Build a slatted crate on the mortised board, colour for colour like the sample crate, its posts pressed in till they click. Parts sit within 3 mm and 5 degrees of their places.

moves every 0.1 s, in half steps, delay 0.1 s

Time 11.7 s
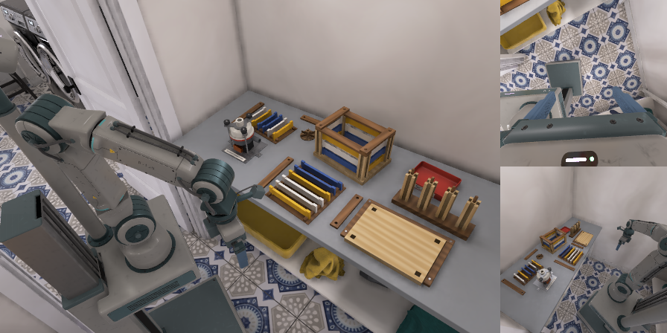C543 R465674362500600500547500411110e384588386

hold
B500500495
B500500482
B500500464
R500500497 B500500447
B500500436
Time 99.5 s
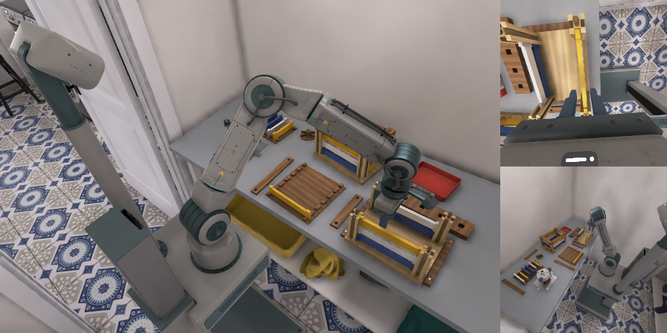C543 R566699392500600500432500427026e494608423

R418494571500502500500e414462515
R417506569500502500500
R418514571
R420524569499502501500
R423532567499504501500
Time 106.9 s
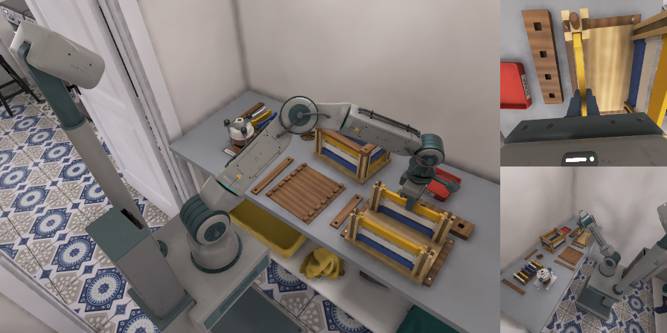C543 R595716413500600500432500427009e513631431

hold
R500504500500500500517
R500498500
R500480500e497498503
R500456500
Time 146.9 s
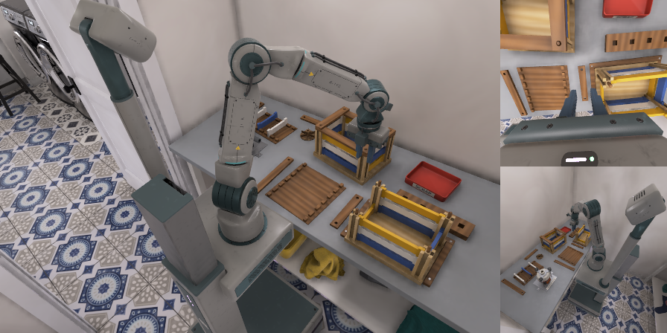C543 R563691448501600500571499430026e484593441

R431506615
R431506615500502500500
R430506617500502500500
R430506617e470508535
R431506615501502501500
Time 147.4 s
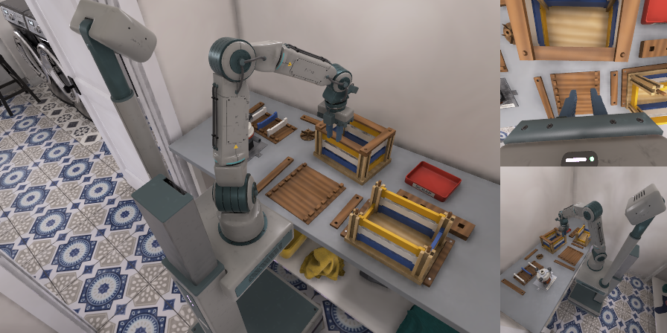C543 R545692478501600500570499429026e474593444

R431508615
R431510615501502501500
R433518614
R433526614500502500500e470532565
R433536614500504500500e468540569
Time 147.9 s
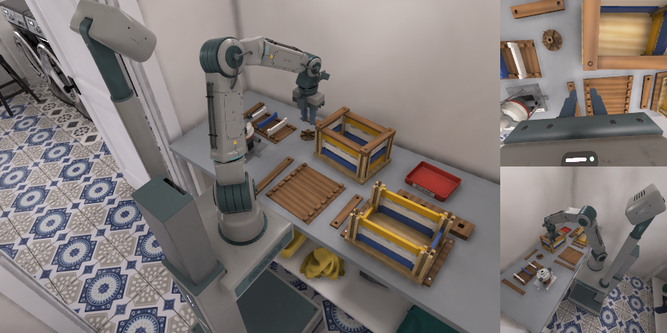C543 R527695508500600500569500428026e467597457

R433540611e471544569
R435544610e475548568
R436546608503502500500e477552567
R436548608e477558567
R436546608
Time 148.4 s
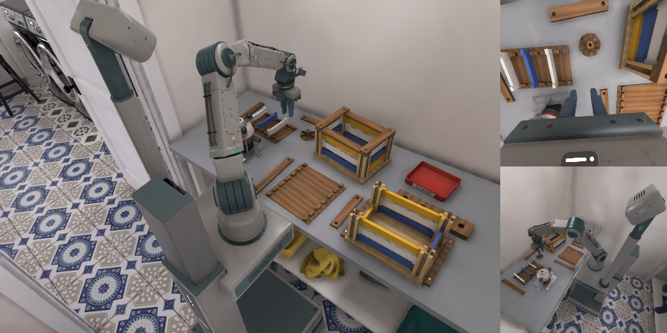C543 R509705537500600500567499426026e459609475

R436544608501502501500
R436546606
R444552596
R453558580501502499500
R473554551
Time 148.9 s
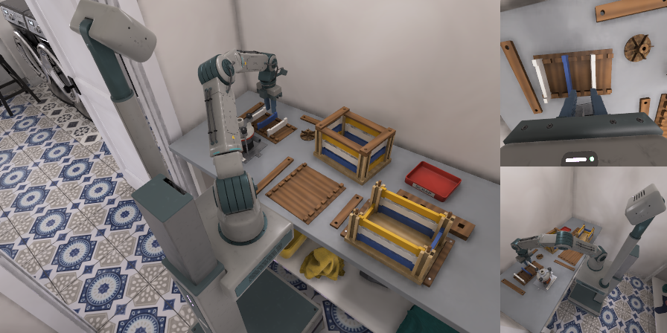C543 R492718564500600500566500425026e455627492

R489542523
R500522506
R500508500501500501500
R500500500
hold
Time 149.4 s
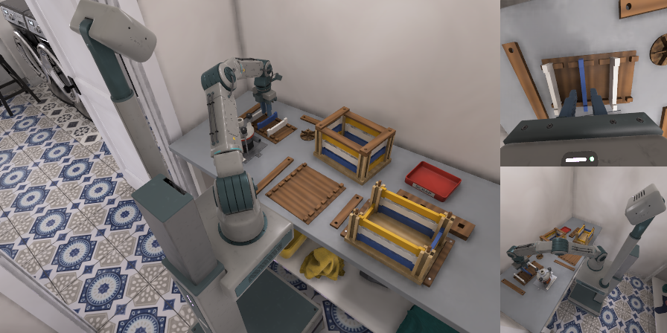C543 R488727571500600500566500425026e455636497

R501500499
R500510500
R500522500e493514507
R500538500
R499550499
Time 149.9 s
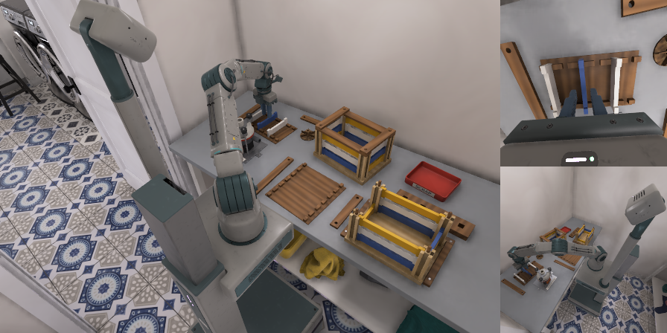C543 R488730572500600500566500425026e455637498

R501544499
R501530499
R500512500
R500504500
hold
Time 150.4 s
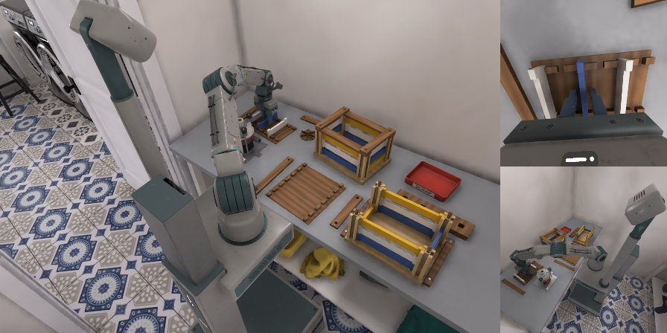C543 R488738571500600500566500425026e455641500

R500500500500500500474
hold
hold
hold
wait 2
R501482499
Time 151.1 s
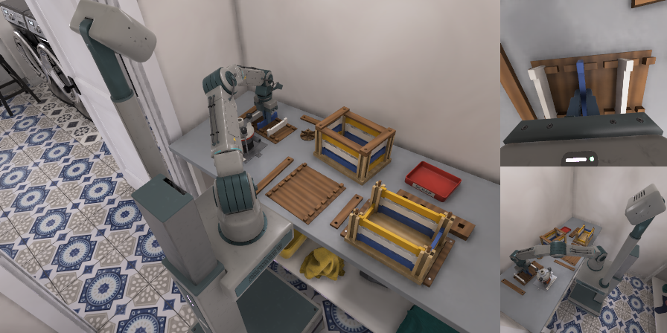C543 R488739571500600500566500425009e455641500

R503460497
R506426489
R511400477500498500500
R518382460
R524382449e499424448
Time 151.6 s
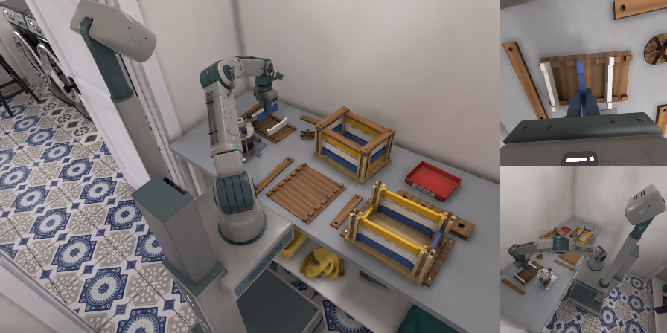C543 R490722568500600501566500425009e455633495

R530386441500498500500e499428445
R532394434
R540414416497498500500
R548438401497498500500
R554466390
